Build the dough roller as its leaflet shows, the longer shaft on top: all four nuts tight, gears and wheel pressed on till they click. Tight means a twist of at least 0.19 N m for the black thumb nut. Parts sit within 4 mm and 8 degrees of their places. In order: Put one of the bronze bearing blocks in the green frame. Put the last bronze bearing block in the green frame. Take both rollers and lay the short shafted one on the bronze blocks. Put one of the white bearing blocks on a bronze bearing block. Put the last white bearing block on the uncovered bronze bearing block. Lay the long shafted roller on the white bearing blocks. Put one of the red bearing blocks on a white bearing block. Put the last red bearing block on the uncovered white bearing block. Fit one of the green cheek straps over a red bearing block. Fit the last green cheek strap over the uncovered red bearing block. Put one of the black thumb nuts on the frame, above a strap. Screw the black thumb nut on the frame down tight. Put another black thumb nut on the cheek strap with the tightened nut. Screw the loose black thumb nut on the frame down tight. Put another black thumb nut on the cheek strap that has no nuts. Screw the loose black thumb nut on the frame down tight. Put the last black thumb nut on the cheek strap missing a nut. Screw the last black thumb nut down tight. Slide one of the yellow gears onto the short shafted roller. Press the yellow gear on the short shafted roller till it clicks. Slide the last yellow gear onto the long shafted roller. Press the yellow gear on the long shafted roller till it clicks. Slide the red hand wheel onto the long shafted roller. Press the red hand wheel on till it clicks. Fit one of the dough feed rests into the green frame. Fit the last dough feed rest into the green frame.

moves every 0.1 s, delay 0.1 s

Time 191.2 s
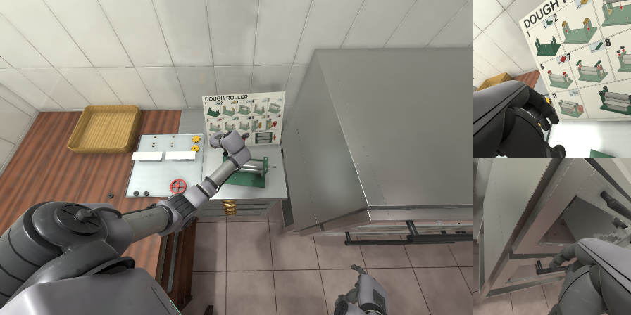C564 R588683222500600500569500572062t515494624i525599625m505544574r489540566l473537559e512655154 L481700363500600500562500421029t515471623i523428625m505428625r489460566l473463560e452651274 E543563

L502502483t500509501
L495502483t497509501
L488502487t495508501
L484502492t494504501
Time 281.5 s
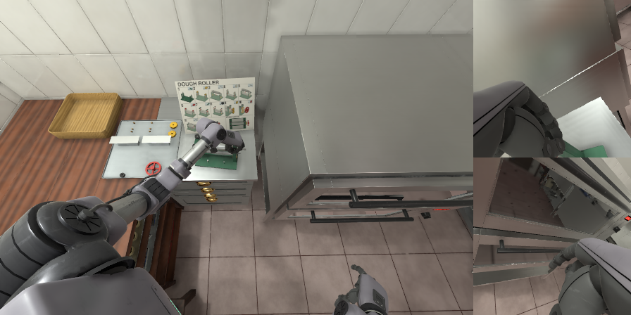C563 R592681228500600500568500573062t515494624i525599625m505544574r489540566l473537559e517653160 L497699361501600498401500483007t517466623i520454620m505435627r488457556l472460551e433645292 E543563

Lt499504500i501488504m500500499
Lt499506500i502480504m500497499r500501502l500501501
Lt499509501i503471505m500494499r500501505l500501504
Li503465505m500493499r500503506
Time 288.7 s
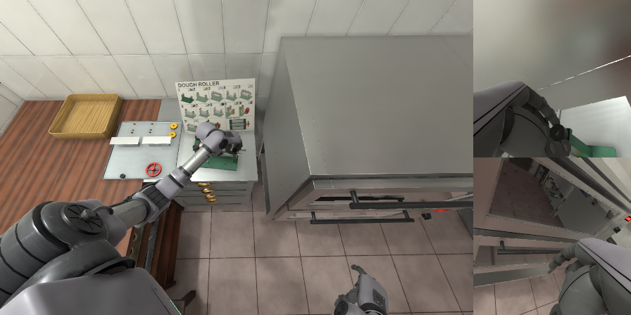C563 R592681229500600500568500573062t515494624i525599625m505544574r489540566l473537559e517653160 L496699364500600501411500454019t523470624i522431626m505443624r488457556l472460551e432648285 E543563

Lt494505501i500498499m500483501r500501505l501502506
L501500499500501500500m500491501r500501506l500502505
Lt497499501m500500501r500501505l500501504
Li500501500m500504500r500501504
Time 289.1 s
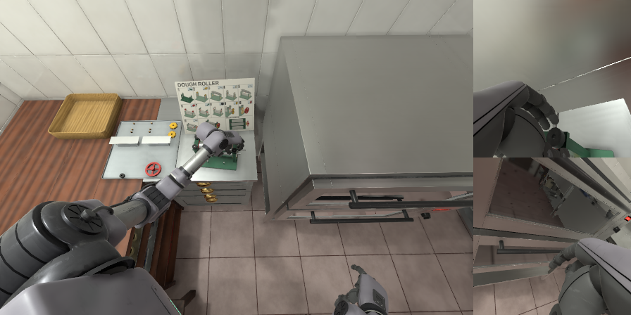C563 R592681229500600500568500573062t515494624i525599625m505544574r489540566l473537559e517653160 L497699364500600500411500455036t517478624i523428625m505425625r488459561l473462556e432648285 E543563

Li500501500m500504500r500501503l500500502
hold
hold
L500499500500499500500
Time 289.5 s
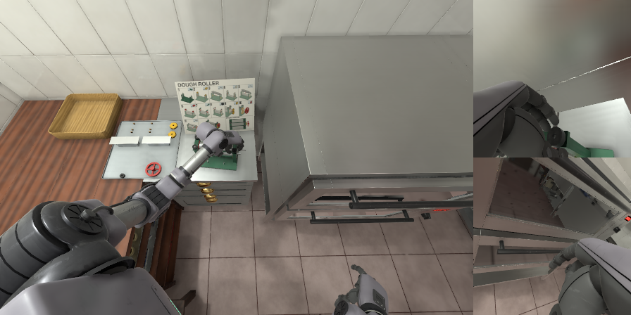C563 R592681229500600500568500573062t515494624i525599625m505544574r489540566l473537559e517653160 L497699364500600500411500455033t515477625i523429625m505429625r489460566l473463559e432648286 E543563

L500495500500494500500
L500491500500488500500
L500488500500480500500
L499486500500473500500
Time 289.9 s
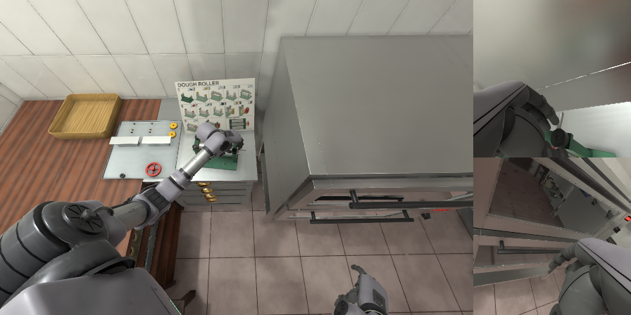C563 R592681229500600500568500573062t515494624i525599625m505544574r489540566l473537559e517653160 L497696364500600500417500444033t515477625i523429625m505429625r489460566l473463559e432648284 E543563

L493488501500469500500
L487492502500466501500
L480497503500465501500
L475499504500465500500
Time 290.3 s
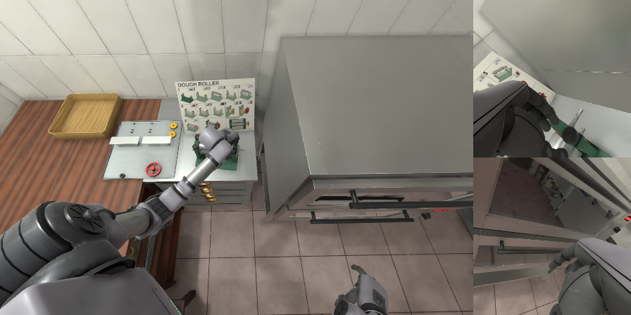C563 R592681229500600500568500573062t515494624i525599625m505544574r489540566l473537559e517653160 L493692364500600500453500412033t515477625i523429625m505429625r489460566l473463559e436651277 E543563

L471500505500465500500
L471501506500465501500
L472501505500465501500
L471501505500465501500
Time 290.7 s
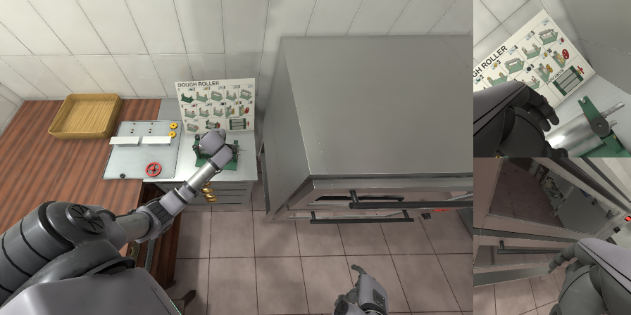C563 R592681229500600500568500573062t515494624i525599625m505544574r489540566l473537559e517653160 L481692367501600500503500400033t515477625i523429625m505429625r489460566l473463559e436652274 E543563

L471501505500465501500
L472501505500465501500
L473501505500467501500
L475501505499470501500
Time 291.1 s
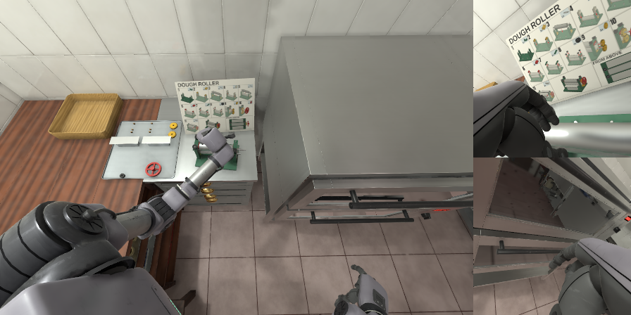C563 R592681229500600500568500573062t515494624i525599625m505544574r489540566l473537559e517653160 L469692368501600501552500415033t515477625i523429625m505429625r489460566l473463559e437651277 E543563

L480500504499476500500
L487500502500484500500
L493501501500492501500
hold
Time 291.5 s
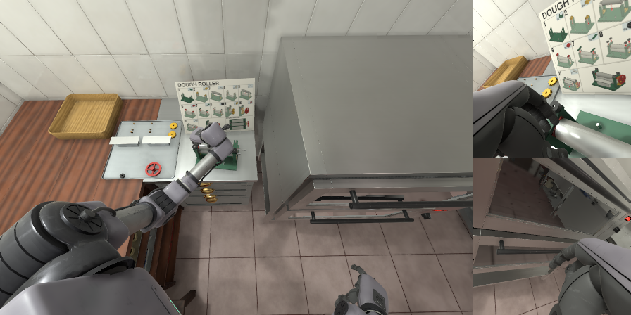C563 R592681228500600500568500573062t515494624i525599625m505544574r489540566l473537559e517653160 L461692370500600501576500435033t515477625i523429625m505429625r489460566l473463559e438649282 E543563

hold
hold
B499501501
B498504508
B495509521
